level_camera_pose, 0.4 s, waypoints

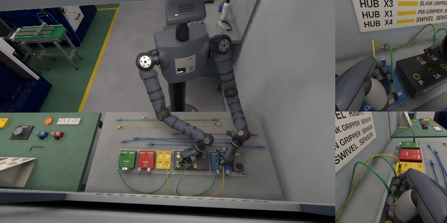R 41 977 154, -10 75 -65, -99 -3 12, 2, tips 18 34 106, 19 57 108, 7 45 63, -10 43 55, -22 42 51. L 232 989 212, -61 79 5, 13 4 99, 2, tips 19 -35 107, 18 -58 109, 6 -45 63, -10 -43 56, -22 -42 51. Base. Camera 1053, -7 87 49, 100 8 0
R510744288490575435401497512002t500500500i500500500m500500500r500500500l500500500 L558747303439579505513504599002t500500500i500500500m500500500r500500500l500500500 B500500500

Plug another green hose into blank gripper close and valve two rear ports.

R510744289490575435401497512000t503519488i504482487l501499500 L558748303439579505513503599000t502481488i504520487
